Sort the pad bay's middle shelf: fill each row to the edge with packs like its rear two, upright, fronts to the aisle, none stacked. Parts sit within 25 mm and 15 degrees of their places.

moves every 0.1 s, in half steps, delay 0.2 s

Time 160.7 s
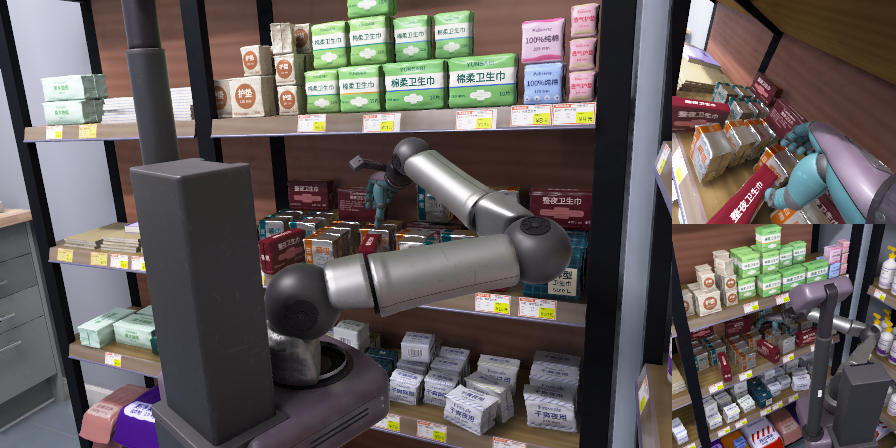C515 R518579557483593532493466594066t515506624i521587626m504587626r487588622l473590609e565566436

R623502459490548488500e483456438
R620508462490546488500e483458446
R613514463491542489500e484466453
R599514467491536489500e487472466
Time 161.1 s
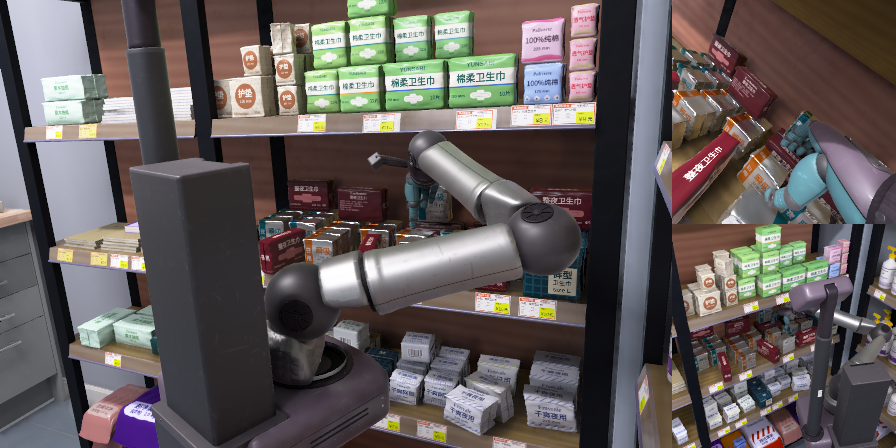C515 R540579550498596529518472594066t515506624i521587626m504587626r487588622l473590609e562559425

R581514472492532491500e489478475
R561512479495524494500
R542510485496516495500
R525506492497510497500
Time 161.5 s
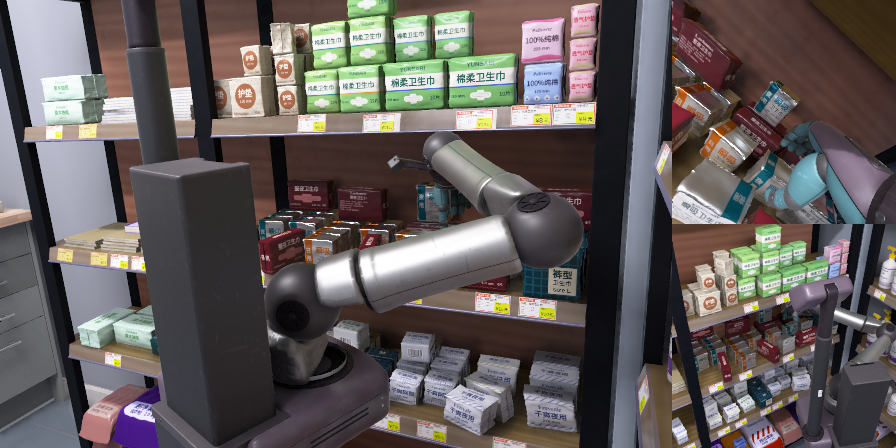C515 R555582544507597524534475591066t515506624i521587626m504587626r487588622l473590609e560555420

hold
hold
hold
hold
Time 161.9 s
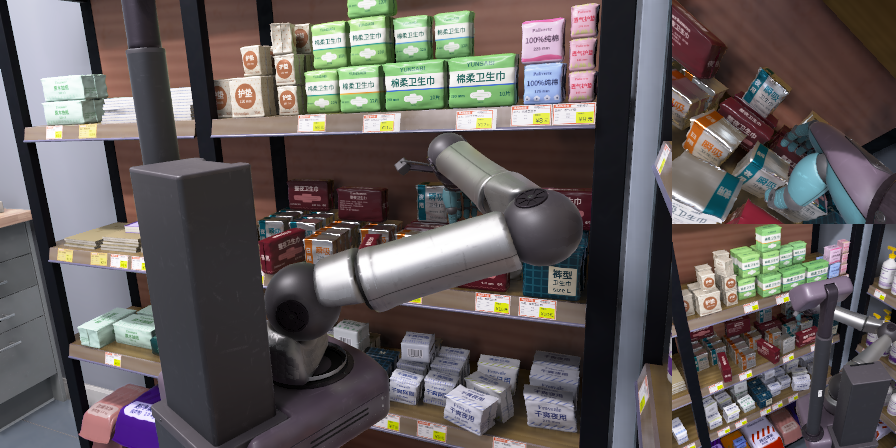C515 R559583543510597522538476589066t515506624i521587626m504587626r487588622l473590609e559554420

hold
R496500498
R496500501
hold
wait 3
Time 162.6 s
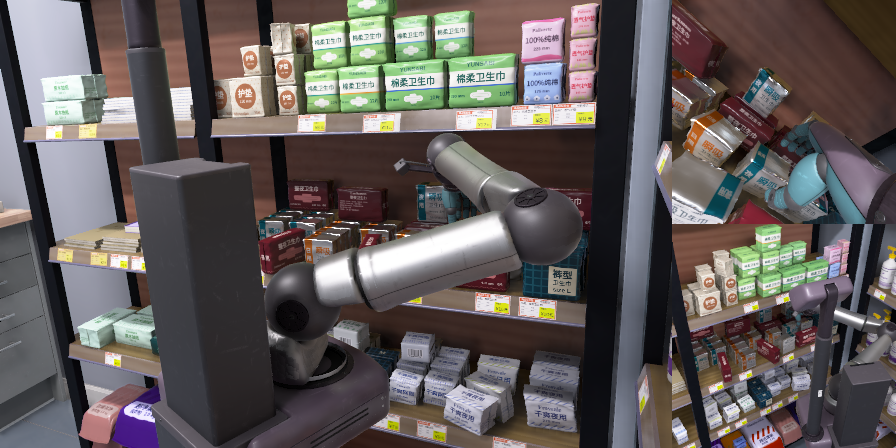C515 R558583544510597522538476589066t515506624i521587626m504587626r487588622l473590609e559554420

R501504507502496499500
R503510516502494499500
R506522522500492500500
R506530519500494500500
R503538513e511528509
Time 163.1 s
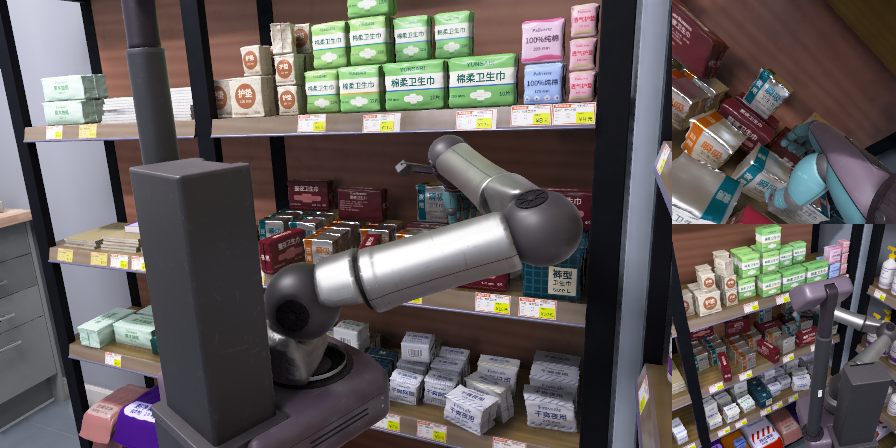C515 R559585546509597523535475590066t515506624i521587626m504587626r487588622l473590609e560555422

R502540506501498502500t500505500i500496500m500495500r500495500l500496500
R498540501
R499532498t500505500i500496500m500495500r500495500l500496500
R499520498t500503500i500499500m500499500l500498500
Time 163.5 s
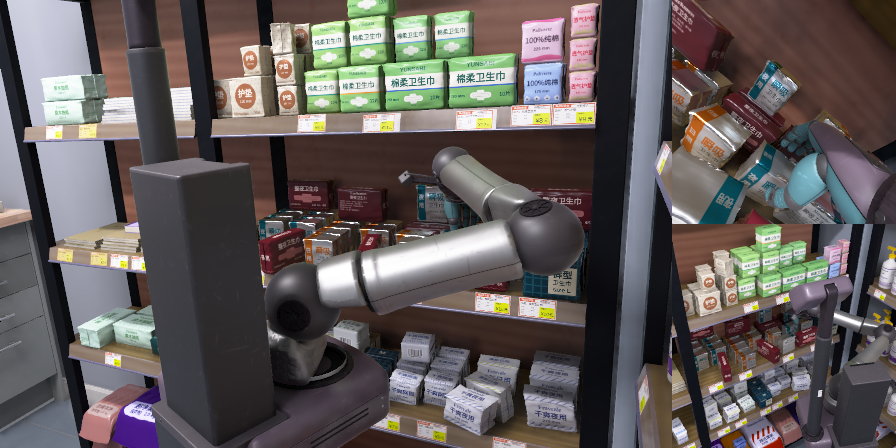C515 R560592548508597523534476591059t515509624i521584626m504584626r487584622l473586609e562559423

R499510498t500507500i500496500m500498500
Rt500502500i500499500r500499500
Rt500506500i500496500m500497500r500493500l500493500
Ri500495500m500494500r500489500l500490500
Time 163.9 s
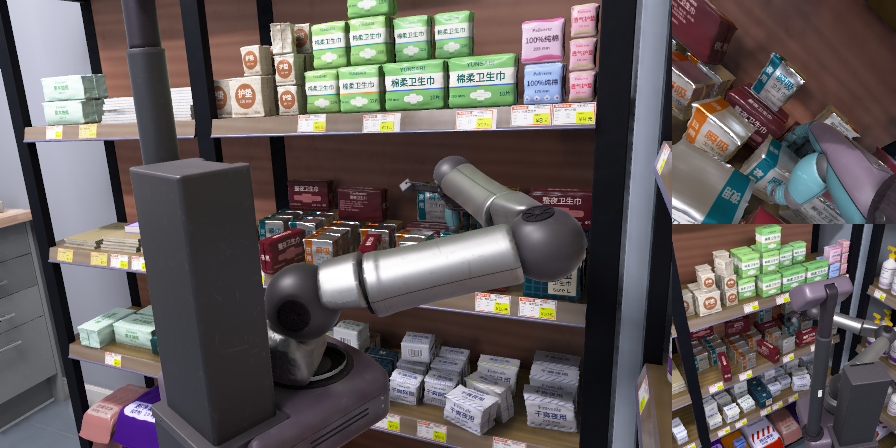C515 R560594548508597523534476591051t515515624i521581626m504581626r487582622l473584609e562561422

Rr500495500l500490500
Rt500504500i500494500m500494500r500494500l500496500
Ri500494500m500494500l500498500
Rt500504500
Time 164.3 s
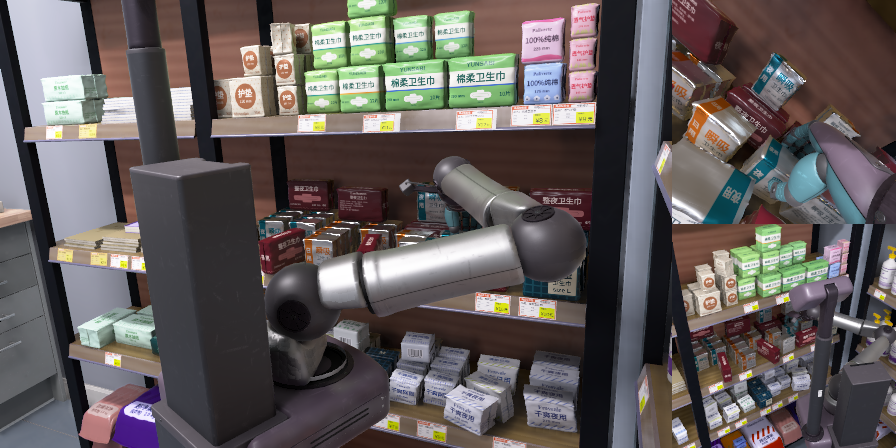C515 R560594548508597523534475591044t515517625i521576626m504576626r487574622l473574609e562561422

Rt500505500
Rt500505499i500497499m500498499r500495500l500495500
Rt500510498i500494499m500497499r500494500l500494500
Rt500514497i500492498m500495498
